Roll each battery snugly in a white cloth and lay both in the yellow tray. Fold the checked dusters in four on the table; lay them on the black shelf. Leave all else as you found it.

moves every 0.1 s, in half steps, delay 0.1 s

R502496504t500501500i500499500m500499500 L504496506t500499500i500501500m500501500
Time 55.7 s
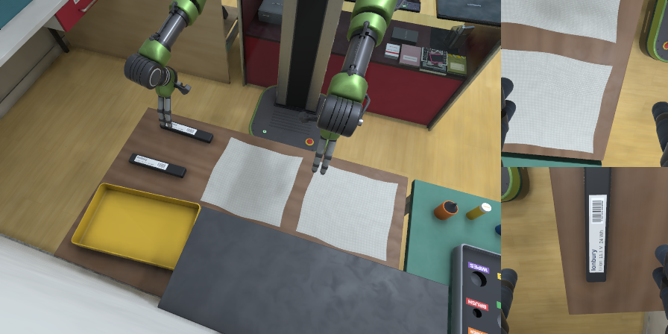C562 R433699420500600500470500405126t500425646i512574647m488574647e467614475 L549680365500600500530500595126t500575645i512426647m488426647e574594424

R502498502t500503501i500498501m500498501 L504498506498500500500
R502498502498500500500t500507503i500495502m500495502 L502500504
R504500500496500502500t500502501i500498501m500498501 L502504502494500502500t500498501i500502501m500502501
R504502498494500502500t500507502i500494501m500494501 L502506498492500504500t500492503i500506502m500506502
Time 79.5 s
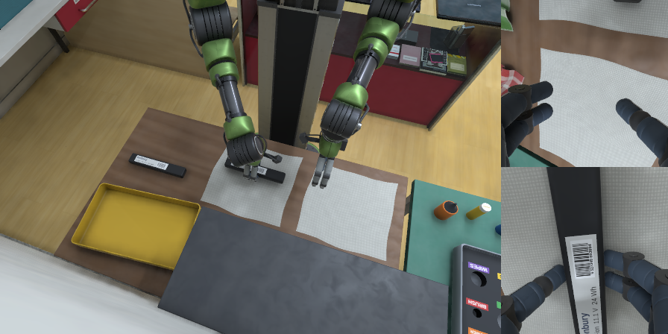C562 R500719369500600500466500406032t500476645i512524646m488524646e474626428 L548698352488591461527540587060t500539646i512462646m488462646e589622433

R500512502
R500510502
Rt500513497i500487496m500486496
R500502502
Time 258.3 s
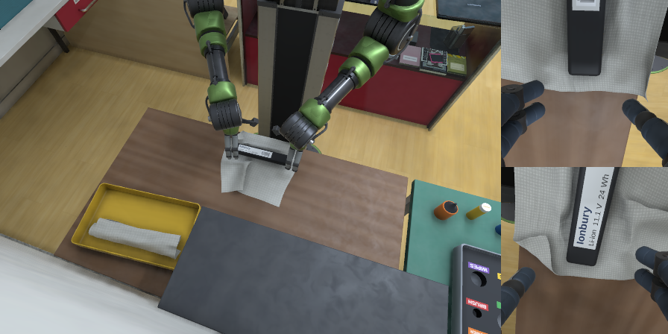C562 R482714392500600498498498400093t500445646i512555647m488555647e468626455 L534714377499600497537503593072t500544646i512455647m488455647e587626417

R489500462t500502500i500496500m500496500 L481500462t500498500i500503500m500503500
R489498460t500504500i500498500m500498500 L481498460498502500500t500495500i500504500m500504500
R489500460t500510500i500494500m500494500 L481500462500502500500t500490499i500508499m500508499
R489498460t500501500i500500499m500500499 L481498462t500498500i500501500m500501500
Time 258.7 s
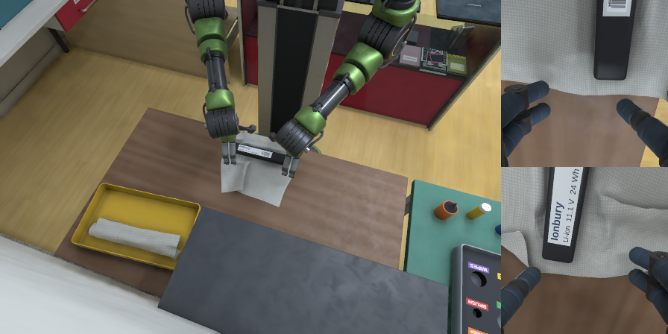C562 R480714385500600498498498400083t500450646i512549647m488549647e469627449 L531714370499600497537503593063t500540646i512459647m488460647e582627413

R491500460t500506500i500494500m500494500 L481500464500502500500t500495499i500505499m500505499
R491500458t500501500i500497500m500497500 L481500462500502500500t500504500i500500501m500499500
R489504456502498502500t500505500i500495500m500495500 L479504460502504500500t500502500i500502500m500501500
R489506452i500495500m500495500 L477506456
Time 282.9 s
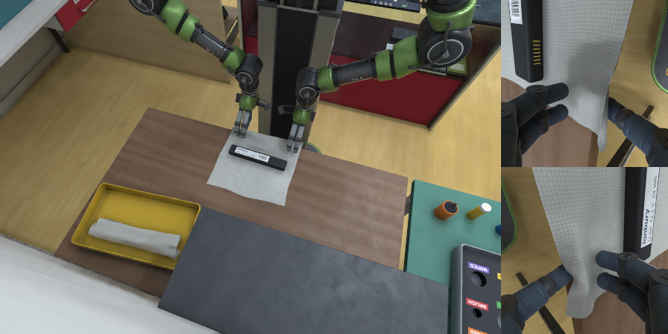C562 R490724410478578441473437427022t500480644i512519645m488519645e432618453 L535724394479578441527563573028t500522645i512477646m488478646e611620399

R502492504t500503500m500498500 L502492506t500503502i500503501m500503501
R502492504i500498500 L502492506i500503501m500503501
R502492504t500503499i500498500m500497499 L502492506t500503501i500504501m500504501
R502492506i500498500m500498500 L502492504i500505500m500505500
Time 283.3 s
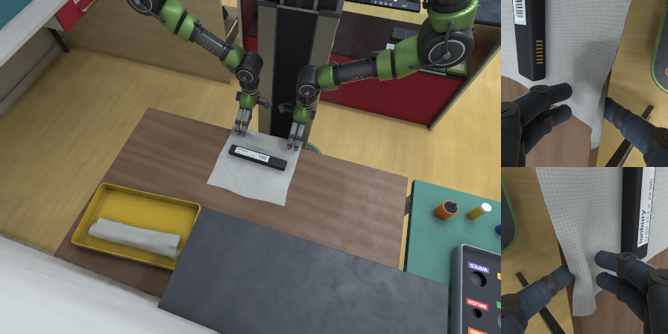C562 R490723411479578441474437427019t500483644i512518645m488518646e431618452 L535723395479578441527563573024t500522646i512480647m488481647e611620398

R502492506t500503499i500498500m500498500 L502492504i500506500m500506500
Rt500503500i500497500m500498500 L502494504i500506500m500506500
R502496504t500499502i500500501m500499501 L502496504t500496499i500502499m500502499
Rt500500502i500498501m500498501 Lt500489497i500506497m500507497
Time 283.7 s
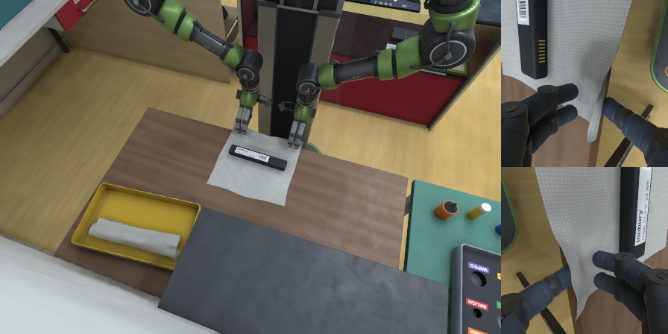C562 R490722412479578441474437427013t500486643i512516645m488515645e430617451 L535722396479578441527563573019t500523646i512486647m488487647e612620397

Rt500501502i500497501m500497501 Lt500492500i500502500m500501500
Rt500504501m500496501 L500498502t500498500i500502500m500502500
Rt500505500i500495500m500495500 Lt500493497i500508498m500507498
Rt500506500i500495500m500495500 Lt500484493i500515494m500516494
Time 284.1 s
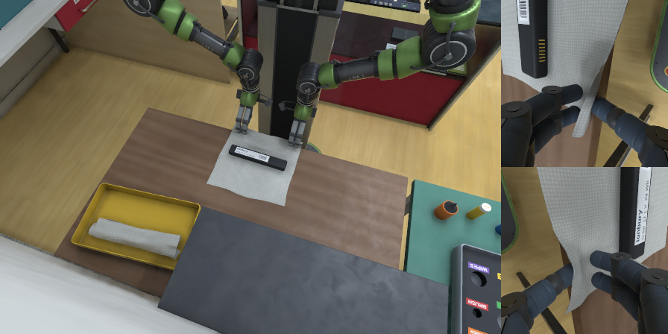C562 R491722412479578441474437427010t500486646i512513647m488513647e430617451 L536722396479578441527563573008t500515645i512490646m488490646e612619397

R500498502t500506500i500495500m500494500 L500500502t500483491i500516493m500516493
Rt500505500i500495500m500495500 Lt500488494i500511495
R500500502t500506500i500495500m500495500 Li500510496m500511495
Rt500506500i500495500m500494500
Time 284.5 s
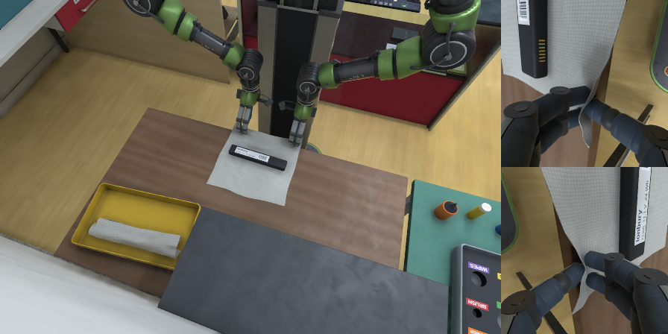C562 R491721412479578441474437427000t500493646i512508647m488507647e430617451 L536721396479578441527563573000t500509641i512498643m488498644e612619397

R502500502i500494500m500494500 L502500502
Rt500504499i500495499m500495499 Lt500488495
Rt500513494i500490496m500489495 Li500510495
Rt500521488i500484492m500483491 Lm500511495
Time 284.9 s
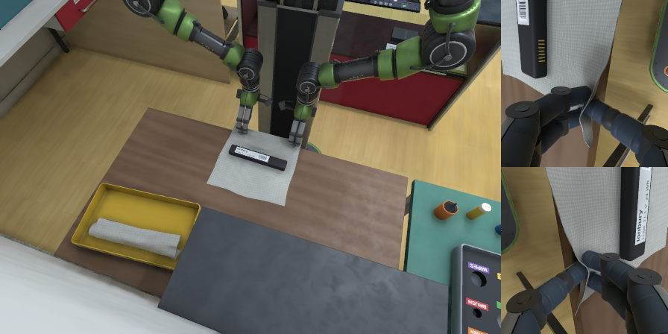C562 R491721412479578441474437427000t500494648i512506648m488506649e430617450 L536722396479578441527563573000t500509642i512498644m488498644e612619396

Rt500526485i500480490m500479489
Rt500525485 Lt500487494
Ri500481490 Li500511495m500512494
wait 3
R498496498502502500500 L498494498502500500500
R498492496506502500500 L498490496504500500500
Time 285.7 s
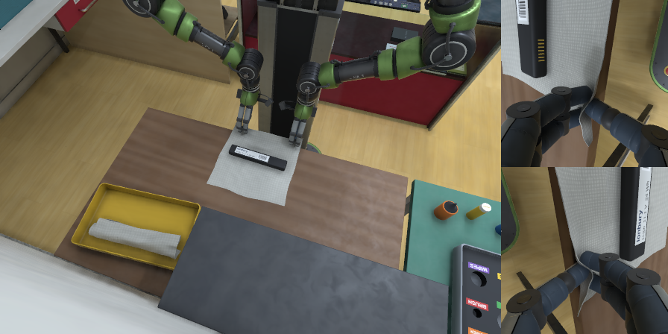C562 R491721412479578441474437427000t500496646i512505648m488505648e430617450 L536722397479578441527563573000t500509642i512498644m488498644e612619396

R498486494510502498500 L498484492508500498500
R498482490512502496500 L498480490510502496500
R496478486514502496500 L496474486514502494500
R496476484518504494500 L494472482518502494500
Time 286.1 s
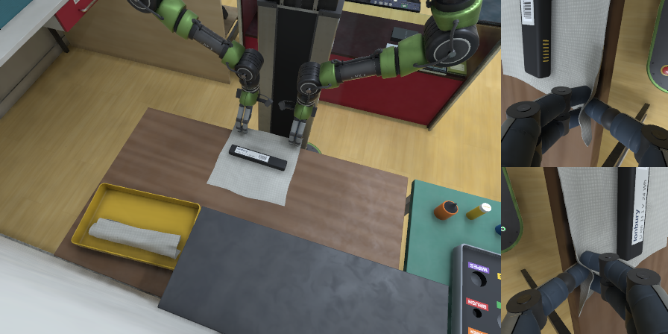C562 R490720411479581445473441424000t500496646i512505648m488505648e430617456 L535719395479580444528560575000t500509642i512498644m488498644e614619400

R494474482520502494500 L494470478520502494500
R494474478520502492500 L494472476520500494500
R492474476520502492500 L492472476520500492500
R492474474522502492500 L490472474522500492500
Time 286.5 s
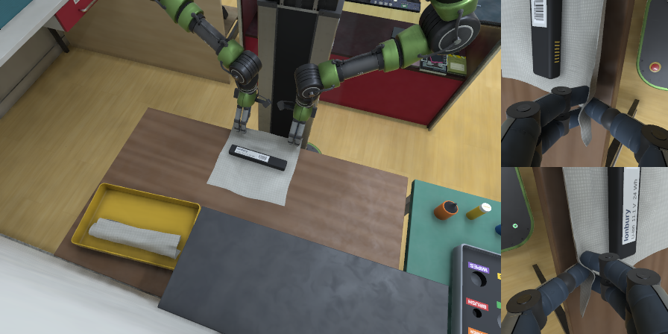C562 R489716409482587454470450419000t500496646i512505648m488505648e436616468 L534715392482587453531550581000t500509642i512498644m488498644e615618410

R492474474522500492500 L490472472522500492500
R492474472524500492500 L489474470524500492500
R490478472524500492500 L489476470524500492500
R487482470524500492500 L487480468522500492500
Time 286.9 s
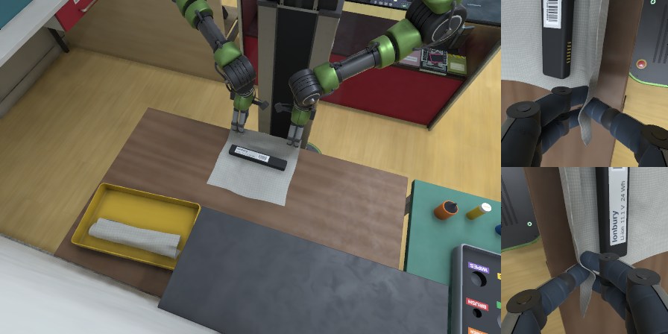C562 R488712405486593465467462414000t500496646i512505648m488505648e448618475 L533711389486593465533538587000t500509642i512498644m488498644e610620419

R487486468522500492500 L487484466522500492500
R487490468520500492500 L487490466520500492500
R487492466520500494500 L487492464520500492500
R487494466518500494500 L487494464518500492500
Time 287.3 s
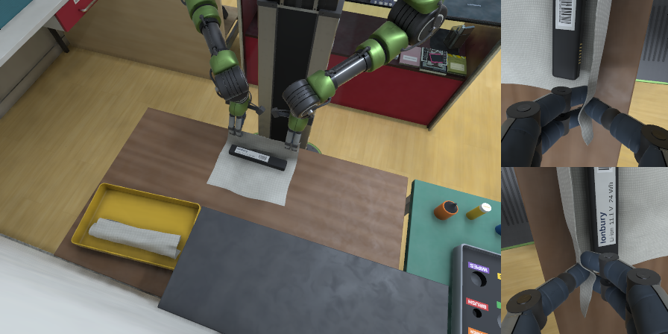C562 R486709400491597477465475409000t500496646i512505648m488505648e459620473 L531708384490597477534525591000t500509642i512498644m488498644e601623422

R487496466518500494500 L487496464518500492500
R487498468518500494500 L487498464516500492500
R487500466518500496500 L485500464516500494500
R487502466516500496500 L485504464516500494500
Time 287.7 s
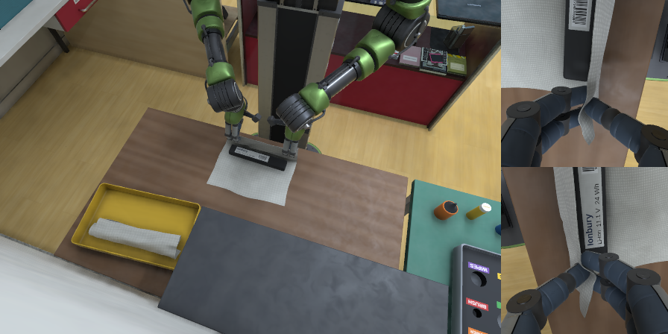C562 R484709395495599487465486407000t500497646i512505648m488505648e465623466 L529707378495599487535514593000t500509642i512498644m488498644e591625419

R487508468516500496500 L487508466516500494500
R487512470516500494500 L487512466514500494500
R490516472514500496500 L489516470514500494500
R490516474512502496500 L490520472512500494500
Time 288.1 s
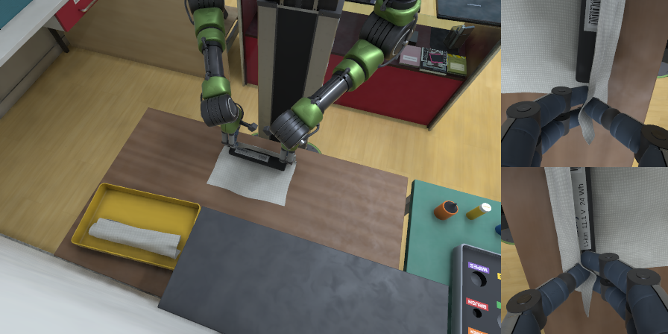C562 R482710390498600497465496407000t500497646i512505648m488505648e469626456 L527709372498600496536505593000t500509642i512498644m488498644e583627413

R492520478510500496500 L492524476512500496500
R494522482510500496500 L492526480510500496500
R494522486508500498500 L494526484508500498500
R496520488506500498500 L496524488506500498500
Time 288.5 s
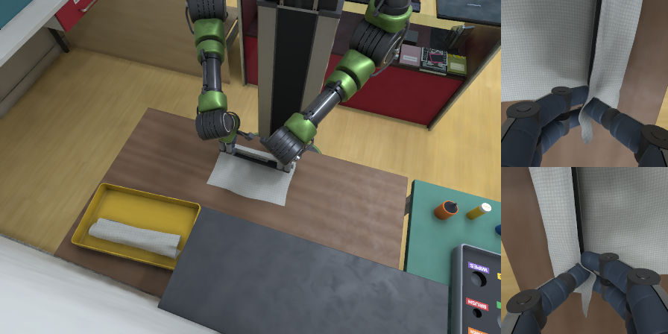C562 R481713386501600503464503407000t500497646i512505648m488505648e470627448 L525712368501600503536497593000t500509642i512498644m488498644e576627407

R498516492504500498500 L498520492
R498512496 L498516494502500498500
R500508498 L500510498
hold
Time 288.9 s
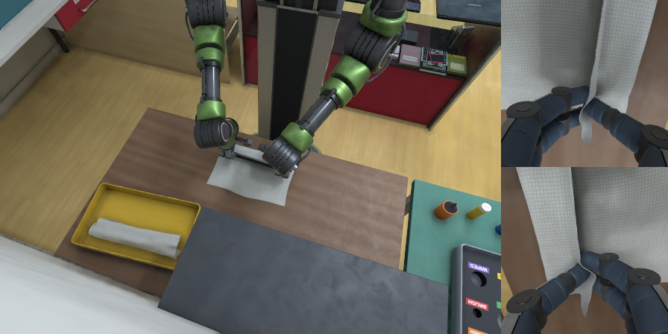C562 R480716384502600507464507407000t500497646i512505648m488505648e470627443 L524716366502600506536494593000t500509642i512498644m488498644e572627403

hold
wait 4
L500498504
hold
hold
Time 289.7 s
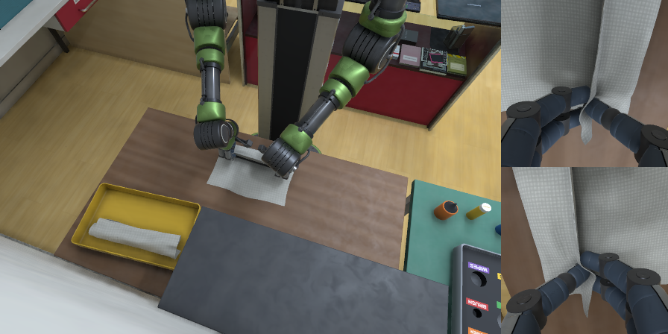C562 R480717384502600506464507407000t500497646i512505648m488505648e470627443 L524717366502600506536493593000t500509642i512498644m488498644e572627403

L502500502
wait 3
R500500500
R498500496t500522487
R496500494t500515491i500487493m500486492
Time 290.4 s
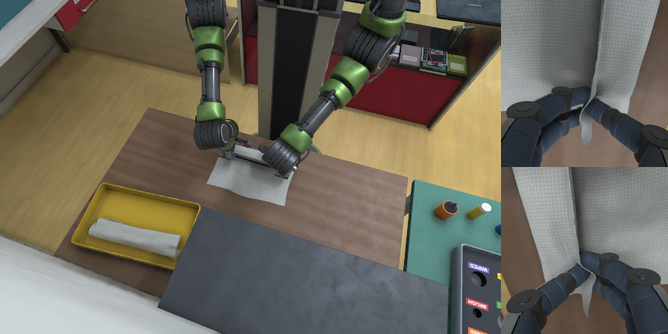C562 R480717384502600507464507407000t500497646i512505648m488505648e470627443 L524717366502600506536493593000t500509642i512498644m488498644e572627403

R496502490t500505497i500495497m500494496
R496502490498500500500t500490500i500507499m500507499
R496504488t500495500i500502499m500501499
R494508488496500502500t500487500i500510499m500510499
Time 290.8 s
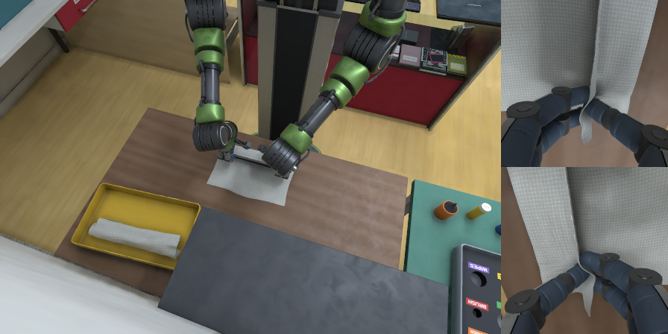C562 R479717382502600506464507407000t500495645i512506647m488506647e470627441 L524717366502600506536493593000t500509642i512498644m488498644e572627403

R496510488494500502500t500495500i500504500m500504500
R496512488492500504500t500491500i500509500m500509500
R496514488490500504500t500495500i500504500m500504500
R496516490488500504500t500491500i500507500m500507500
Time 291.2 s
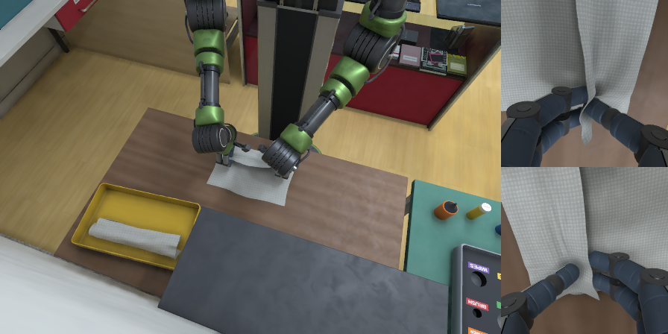C562 R478719380501600504464504407010t500486645i512513646m488513647e470627440 L524717366502600506536493593000t500509642i512498644m488498644e572627403

R496518490486500504500t500492501m500504500
R496514488488500504500t500490501i500506501m500505500
R496508486490500504500t500491500i500505500m500505500
R494504482t500492500i500504500
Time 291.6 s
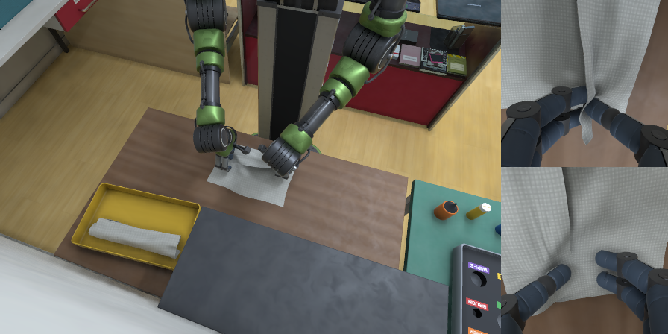C562 R477721378499600497464497407025t500477645i512519646m488519647e470627441 L524717366502600506536493593000t500509642i512498644m488498644e572627403

R492500482496500502500t500493500i500504500m500504500
R492498480m500503500
R492494480t500499500i500503500m500504500
R494490482t500503500
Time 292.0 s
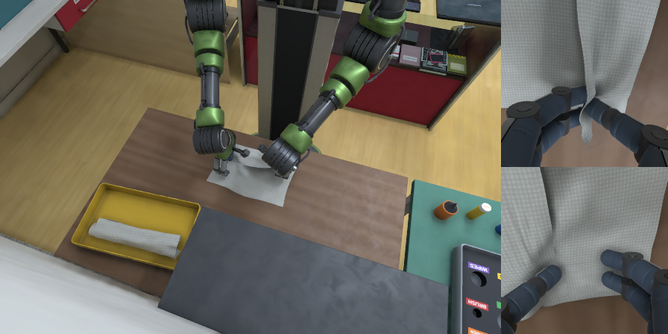C562 R476722375497600494464494407039t500469645i512524647m488524647e470627439 L524717366502600506536493593000t500509642i512498644m488498644e572627403

R496488484t500503500i500503500m500503500
R496486486498500500500
R496484488t500499500i500503500m500502500
R496482490t500499500
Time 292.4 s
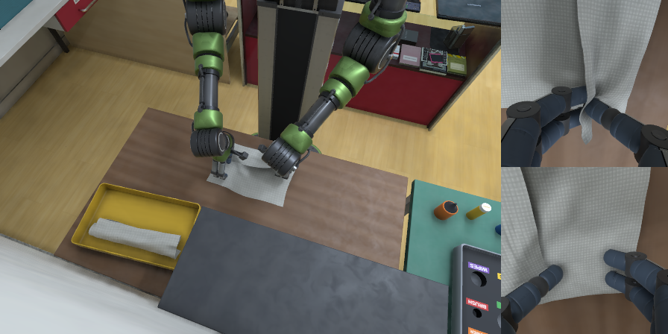C562 R475720372497600494464493407039t500471645i512527647m488527647e470627437 L524717366502600506536493593000t500509642i512498644m488498644e572627403

R498480492498500500500t500498500i500502500m500502500
R498478492
R498478494496500502500t500498500i500502500m500502500
R498478496t500499500
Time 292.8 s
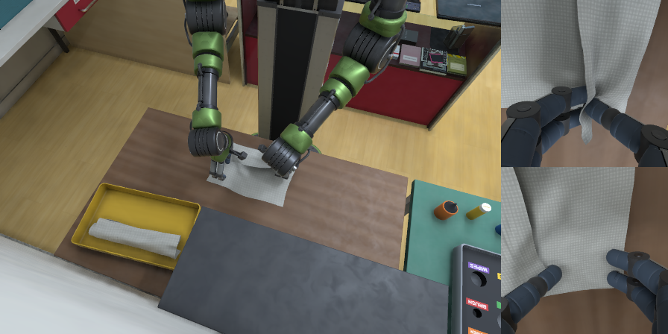C562 R475717370497600493464493407043t500469645i512529647m488529647e470627437 L524717366502600506536493593000t500509642i512498644m488498644e572627403

R500478498496500502500
R500480500
R500486500
R500492502
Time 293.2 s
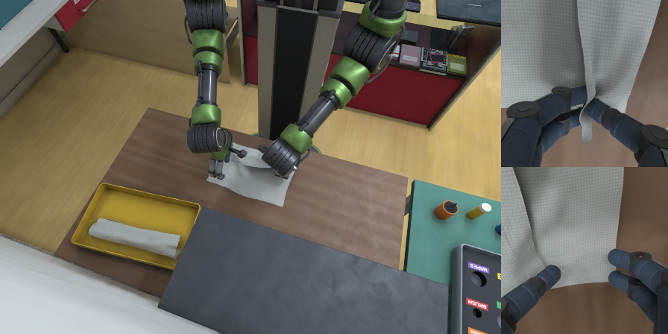C562 R474714369496600491464490407045t500468645i512530647m488530647e470627439 L524717366502600506536493593000t500509642i512498644m488498644e572627403

R500496502
hold
hold
R496496504498494500500t500499500i500501500m500501500 L500498500
R492492506498486500500t500498500m500502500 L500498498
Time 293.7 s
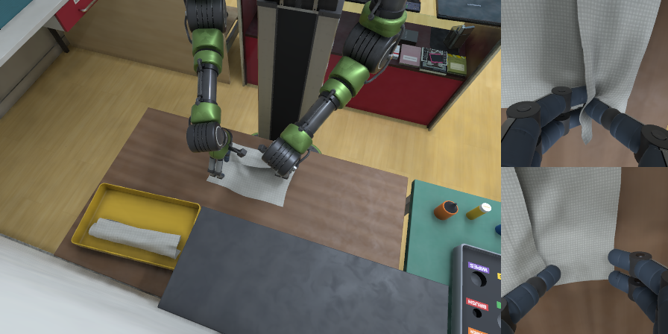C562 R474713369496600491464490407045t500468645i512530647m488530647e470627439 L524717366502600506536493593000t500509642i512498644m488498644e572627403

R488490508498476500500 L498500496t500491497i500506497m500507497
R486490506498468500500i500502500 L498502494t500499500i500496500m500497500
R486492506498460502500 L498504492498500502500t500505503i500490502m500490502
R486492506496454502500t500499500m500501500 L496504490t500508503i500488502m500488502
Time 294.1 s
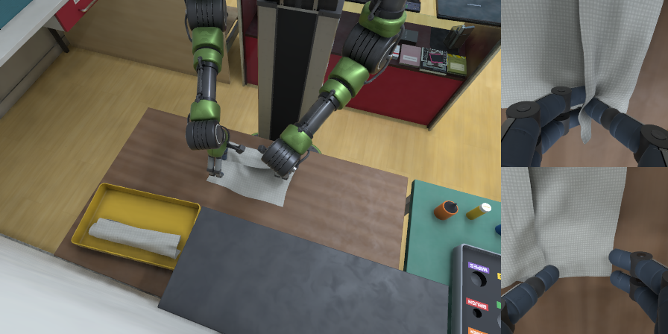C562 R472712370498599490475489404048t500467645i512531647m488532647e470627441 L524717365502600506536493593000t500508643i512497645m488497645e571627402

R488492508498450502500 L496508490496500502500t500509503i500488502m500488502
R490492508498450500500t500499500i500501500m500501500 L496510488494500502500i500493501
R494494508500450500500 L496512488492500502500t500504500i500495500m500495500
R496494506500450500500t500499500i500501500m500501500 L496514488490500504500t500505500i500496500m500496500
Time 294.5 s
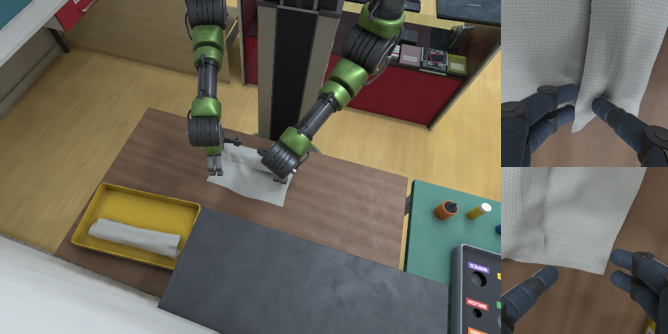C562 R470710371500599488501488401050t500466645i512533647m488532647e470627442 L523718363501600504536495593014t500516645i512485647m488485647e570627401

R498494506500450502500m500501500 L496516488488500504500t500506500i500496500m500496500
R500494506500450502500t500499500i500501500 L496518488486500506500t500507500i500496500m500496500
R500496506500450502500m500501500 L496514488488500504500t500507501i500497500m500497500
R502496506502450502500t500499500i500501500m500502500 L496508486490500504500t500507501i500496500m500496500
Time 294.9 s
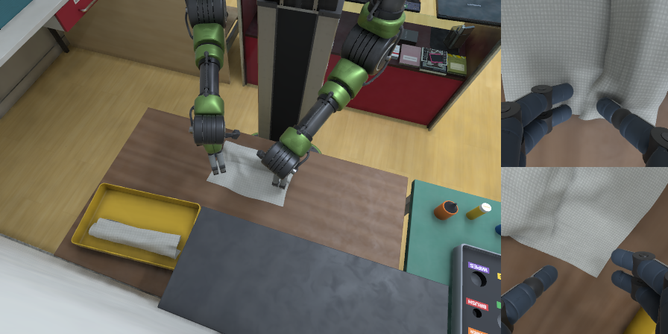C562 R470710371503599488529488405051t500465645i512533647m488533647e470627444 L522721361499600498536502593024t500521645i512480647m488480647e571627401

R502496508502450502500i500501500 L494504484t500506501
R502496508502450502500t500499500 L492500482t500506500i500496500m500496500
R502496510502450502500t500499500i500501500 L492498480
R502496510502450502500t500498500i500502500m500501500 L492494480t500504500i500497500m500497500
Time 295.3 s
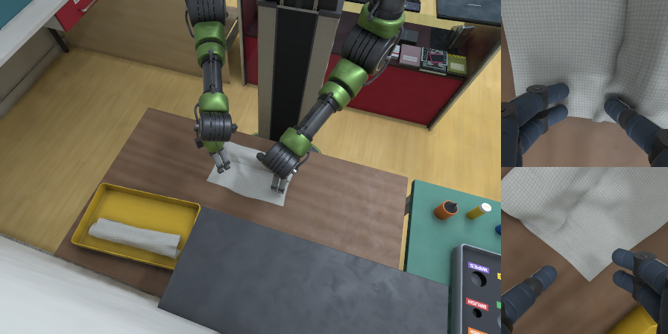C562 R470709372506599491555489417053t500465645i512534647m488535647e470627445 L521722358497600494536506593035t500529646i512477647m488477647e570627401

R504498510502450502500 L494490480t500502500
R506496512502450502500m500501500 L496488484t500499500i500497500m500498500
R506496512502450502500 L496486486498498500500t500498500i500498500
R506496514502450502500t500499500i500501500m500501500 L496484488i500498500m500498500
